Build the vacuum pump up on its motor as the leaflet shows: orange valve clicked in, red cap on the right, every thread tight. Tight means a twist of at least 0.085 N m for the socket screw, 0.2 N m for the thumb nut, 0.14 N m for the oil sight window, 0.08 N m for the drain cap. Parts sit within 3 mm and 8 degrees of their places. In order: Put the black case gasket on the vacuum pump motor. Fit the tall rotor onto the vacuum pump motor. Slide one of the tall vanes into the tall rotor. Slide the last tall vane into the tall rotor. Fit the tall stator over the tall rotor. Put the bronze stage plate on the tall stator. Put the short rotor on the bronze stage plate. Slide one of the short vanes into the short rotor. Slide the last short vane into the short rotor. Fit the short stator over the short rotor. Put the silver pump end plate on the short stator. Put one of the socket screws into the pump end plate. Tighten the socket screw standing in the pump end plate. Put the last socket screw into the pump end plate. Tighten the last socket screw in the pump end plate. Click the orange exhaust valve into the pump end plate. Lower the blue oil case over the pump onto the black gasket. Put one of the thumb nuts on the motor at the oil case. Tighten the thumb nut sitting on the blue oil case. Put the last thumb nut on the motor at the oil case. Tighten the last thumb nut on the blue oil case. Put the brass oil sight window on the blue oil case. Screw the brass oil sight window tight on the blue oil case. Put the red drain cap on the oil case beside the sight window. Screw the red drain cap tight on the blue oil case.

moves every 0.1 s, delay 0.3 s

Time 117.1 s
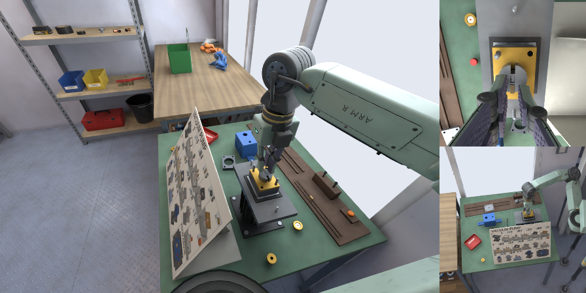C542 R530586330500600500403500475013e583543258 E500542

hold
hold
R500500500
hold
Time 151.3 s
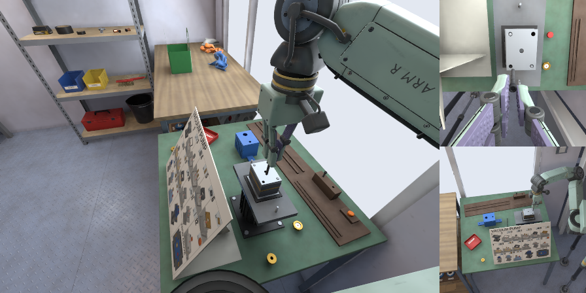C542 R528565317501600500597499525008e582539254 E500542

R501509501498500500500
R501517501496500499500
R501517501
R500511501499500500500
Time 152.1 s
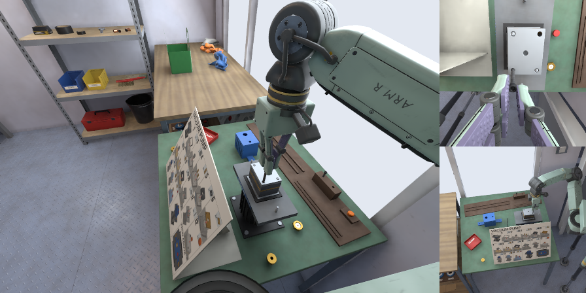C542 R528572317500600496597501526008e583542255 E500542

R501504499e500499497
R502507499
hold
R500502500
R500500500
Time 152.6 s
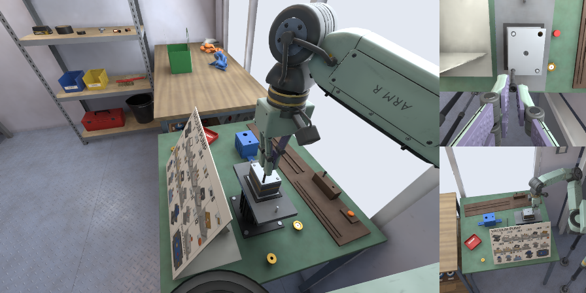C542 R528572317500600496597501526008e583543255 E500542

hold
R500501500
R499505501
R499509501
R499510501
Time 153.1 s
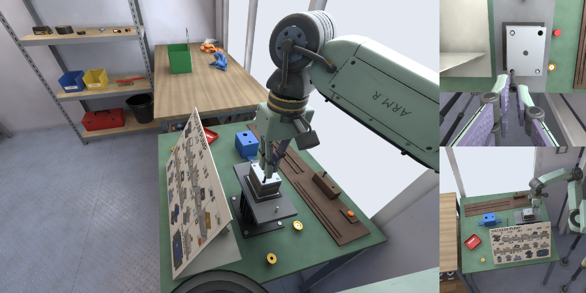C542 R529574317500600496597501526008e584544254 E500542

R499508501
R500504500
R500501500
hold
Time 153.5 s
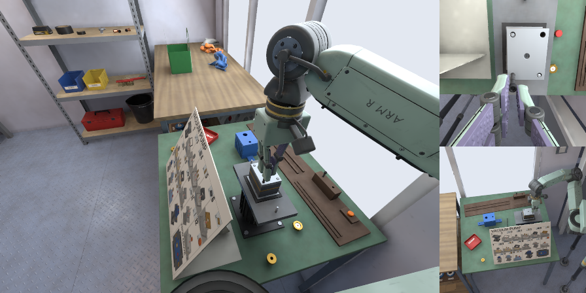C542 R528577317500600496597501526008e584545255 E500542

hold
R500503499
R501505499
R501504499
hold
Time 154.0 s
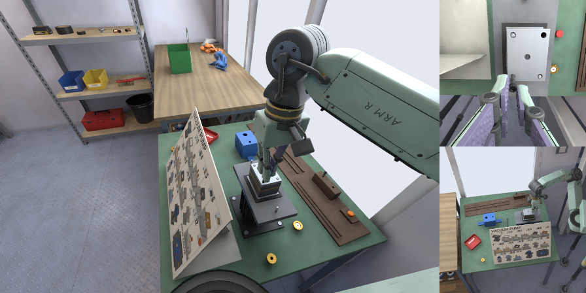C542 R528578317500600497597501526008e584546255 E500542

hold
R499509500
R499517500e502506499
R500518500e502506498
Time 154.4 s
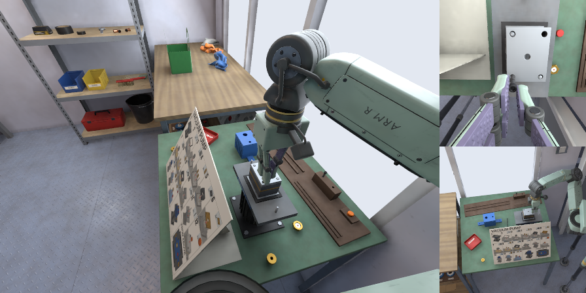C542 R528579317500600497597501526008e585547254 E500542

R500512499
hold
R500502500
hold
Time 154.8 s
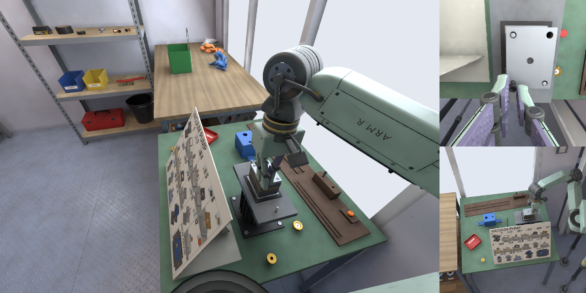C542 R528585317500600496597501526008e585548254 E500542

hold
R499501500500524499500
R498501500500548498500e490470483
R497501500501560498500e490473485
R497501501501561498500e496489494
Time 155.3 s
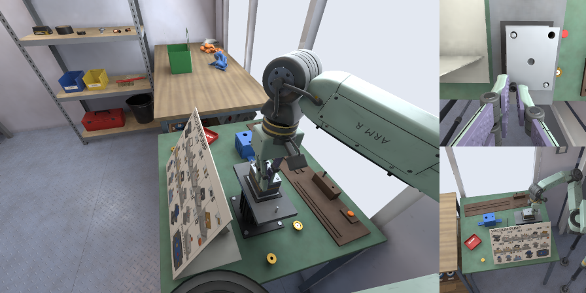C542 R528586317500600497597501524008e586549254 E500542

R498501502501560498500e500499500
R498501502501560499500e500501501
R499501503501561499500e500500501
R499501503501561499500e501501502
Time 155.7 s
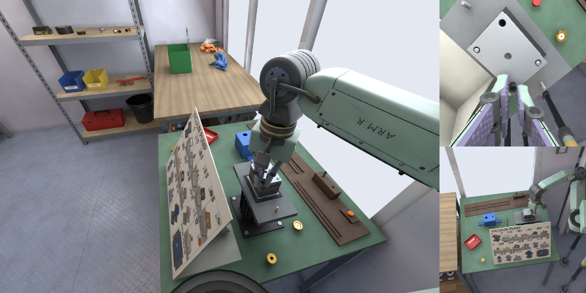C542 R527586317500600498583499444008e583541249 E500542

R500501503501561499500e500500502
R501501503501562499500e501502502
R502501503500560500500e501503502
R502501503500560500500e499499500
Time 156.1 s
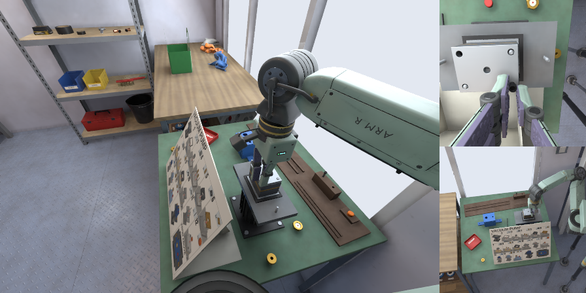C542 R526586318500600499510499401007e583541250 E500542

R503500502500561500500e499498499
R503500502500560499500e501502501
R504500501500561499500e501501500
R504500501500561500500e500501498
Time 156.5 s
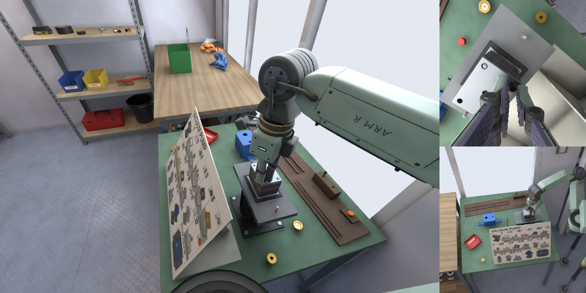C542 R526586320500600500431500428008e583541250 E500542

R504500500500559500500e500499496
R504500499500561499500e501501497
R503500498500561499500e500499496
R503500498500560500500e500500496
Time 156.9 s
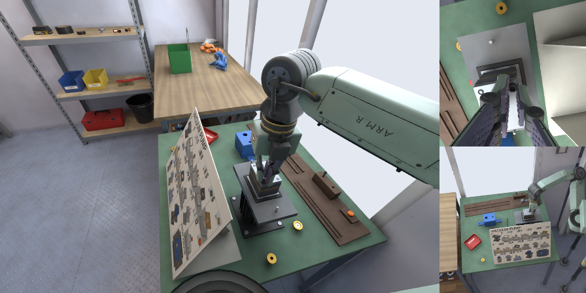C542 R528586320499600500400499506008e583541250 E500542

R502500497500561500500e499498496
R502500497499559500500e500499497
R501500497499559500500e501502499
R500500497499561500500e499497496
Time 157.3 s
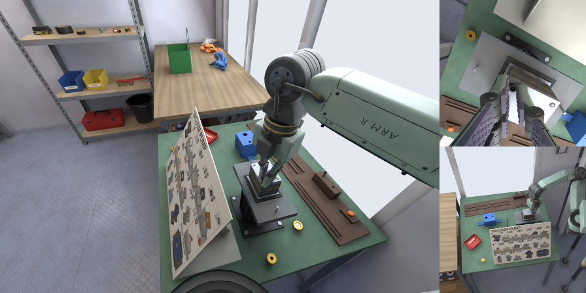C542 R529586319500600501441499580007e583541248 E500542

R500500497500561499500e498496496
R499500497500557499500e500499498
R500500498500536500500e501503501
R500500499500515500510
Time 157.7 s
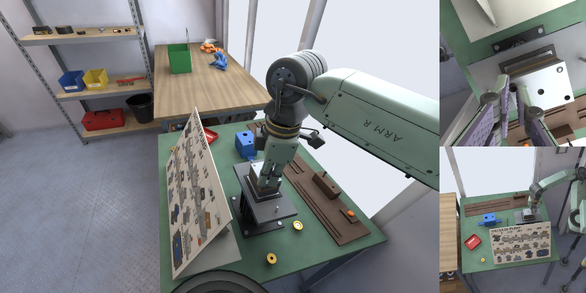C542 R529586318500600500522500598007e583541247 E500542

R500500500500503500508
hold
hold
hold
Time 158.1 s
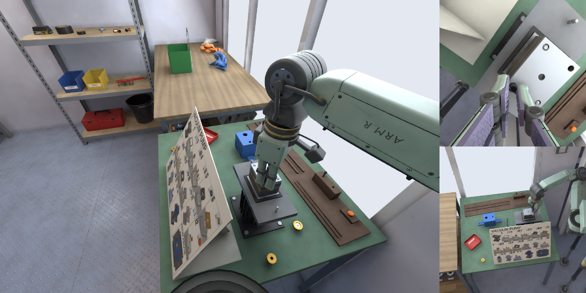C542 R529586317500600500561499579010e583541246 E500542

hold
R501500501500476500500
R501500503500451500500e506515510
R501500504500440500500
R500500503500439500500e504513511
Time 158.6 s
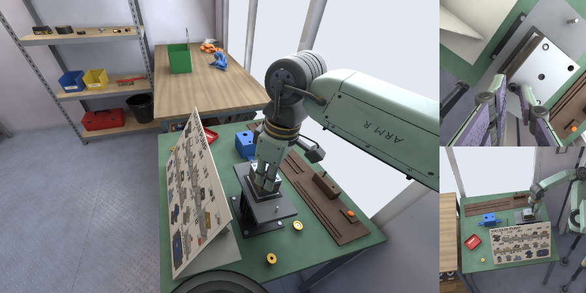C542 R529586317500600500559500581016e583541246 E500542

R499500503499439500500e500501506
R499500503500440500500e499498504
R498500503500439500500e500502506
R498500503500440500500e500501504
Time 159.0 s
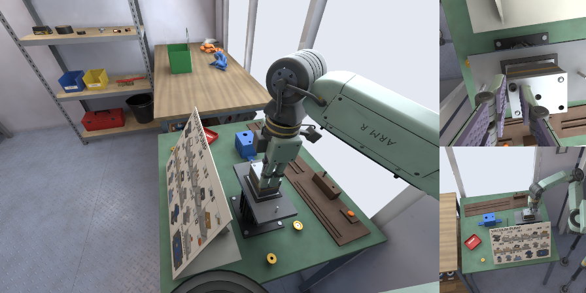C542 R529586319500600500478500598016e585548251 E500542

R498500502500440500500e500501504
R497500501500440500500e500499502
R497500500500439500500e500500502
R496500499500438500500e499498501
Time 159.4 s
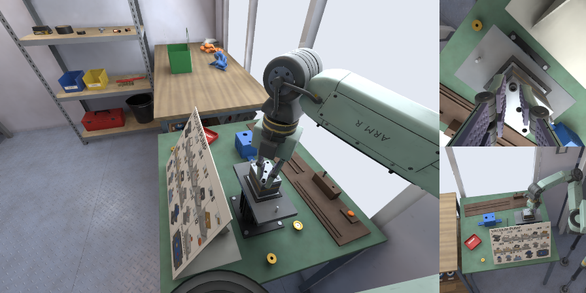C542 R529586320500600500411500546016e585547253 E500542

R497500499500439500500e500500501
R497500498500438500500e501501500
R498500498500440501500e501503500
R498500497500440501500e500500498
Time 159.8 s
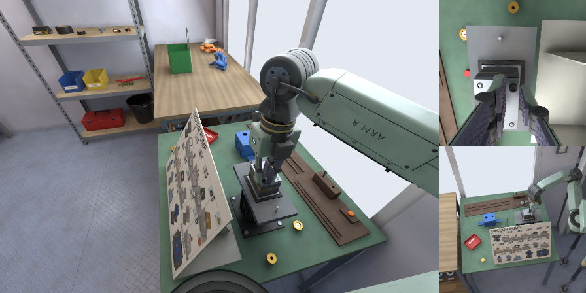C542 R527586320500600500408500461016e585547254 E500542

R499500497500440500500e500498496
R499500497500440500500e501501499
R500500497500440500500e501503499
R501501497500439500500e501502497
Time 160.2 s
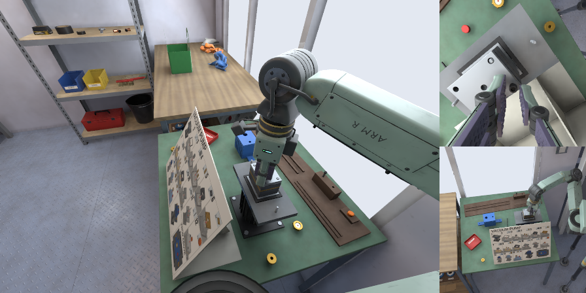C542 R526586319500600500471500404016e585548254 E500542

R502500497500439500500e500498494
R502500497500440500500e499496493
R503500498500440500500e500500496
R503500499500442500484e502505500
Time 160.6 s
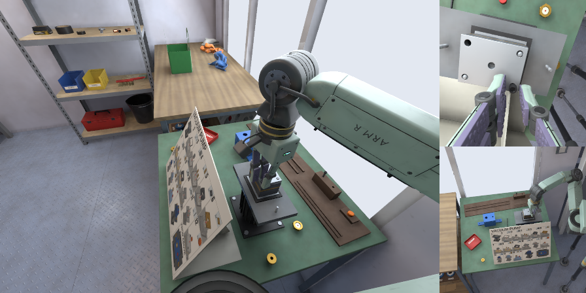C542 R526586318500600500554500416016e585548253 E500542

R502500500500463500500
R500500499500486500500
R500500500
hold
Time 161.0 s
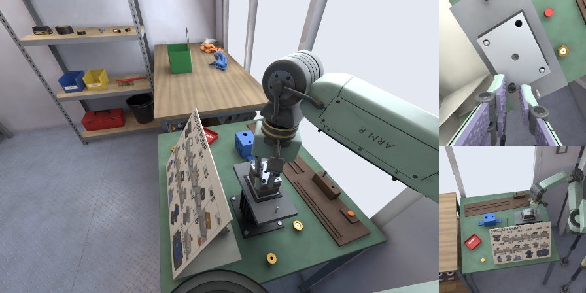C542 R528586317500600500598500482013e586549252 E500542

hold
R500500500500505500500
R499500500500524500500e494483491
R498500500500546500500
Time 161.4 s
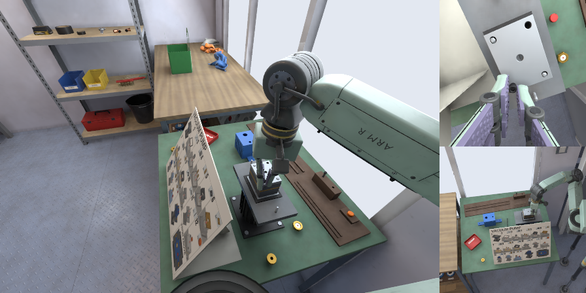C542 R528586317499600500599501488008e586550252 E500542

R498500501500558500500e490475489
R498500502499560500500e495488498
R498500502499560500500e499498504
R499500503500561500500e499498503
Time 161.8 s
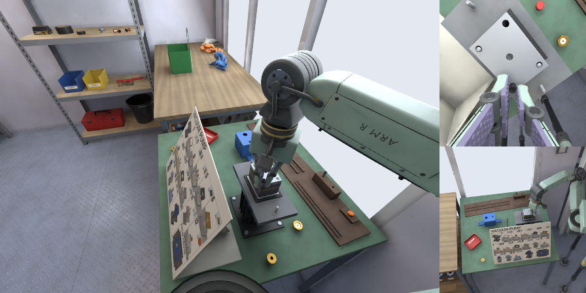C542 R527586317500600501585501447008e584544249 E500542

R500500503500559500500e499498502
R500500503500559500500e500500503
R501500503500560499500e501503505
R502500503500561499500e500499502
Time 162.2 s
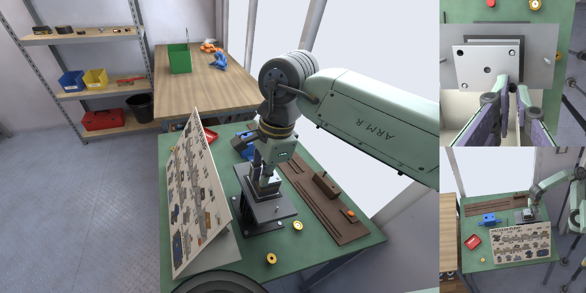C542 R526586318500600500515500401008e583541249 E500542

R502500503500560500500e499498500
R503500502500560500500e500500499
R503500502500561499500e501502501
R504500501500561499500e501503500
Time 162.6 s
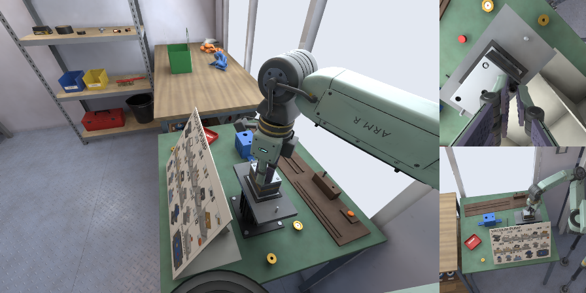C542 R527586319500600500436500424008e583541250 E500542

R504500501500560499500e500499497
R504500500500561500500e500499496
R504500499500559499500e501501497
R504500499500560499500e501502498
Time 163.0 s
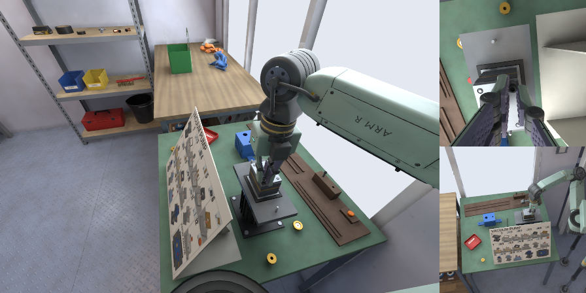C542 R528586320500600500400500500008e583541250 E500542

R503500498500559499500e499497495
R503500498500560499500e499496495
R502500497500560499500e501501497
R502500497500561499500e501502497
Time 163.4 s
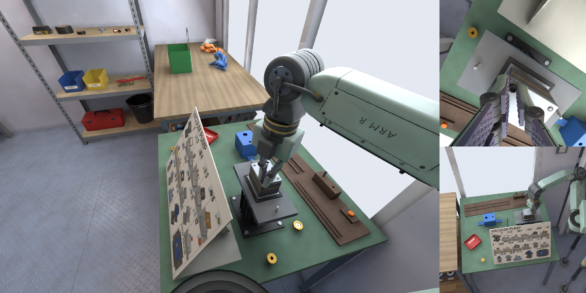C542 R529586319500600500434500575008e583541249 E500542

R501500497500560500500e499498496
R501500497500556500500e498496495
R501500498500536500500e498497498
R501500499500515499510
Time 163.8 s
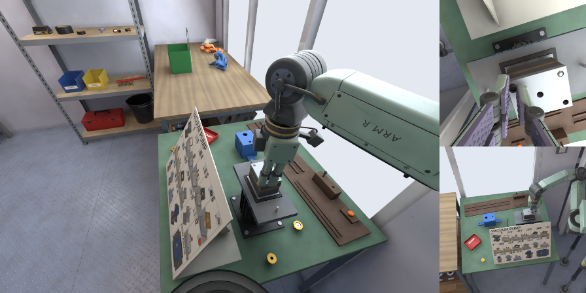C542 R529586318500600500514500599008e583541247 E500542

R501500500500503499508
hold
hold
hold
